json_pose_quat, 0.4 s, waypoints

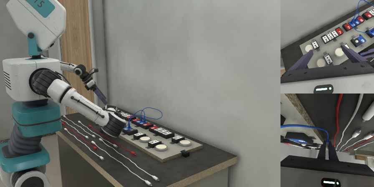R 427 78 29, 17 79 -58, -98 21 -1, 11. L 542 258 143, 52 -23 -82, -39 -92 0, 128. Base. Camera -234 -1322 554, 55 81 -21, 82 -56 -3
{"right": {"position": [0.427, 0.078, 0.029], "rotation": [0.357, -0.560, 0.691, 0.285], "gripper": 0.011}, "left": {"position": [0.542, 0.258, 0.143], "rotation": [0.062, 0.935, -0.191, 0.293], "gripper": 0.128}, "base": [0.000, 0.000, 0.000]}

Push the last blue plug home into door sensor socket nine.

{"right": {"position": [0.432, 0.078, 0.100], "rotation": [0.280, -0.714, 0.623, 0.156], "gripper": 0.000}}
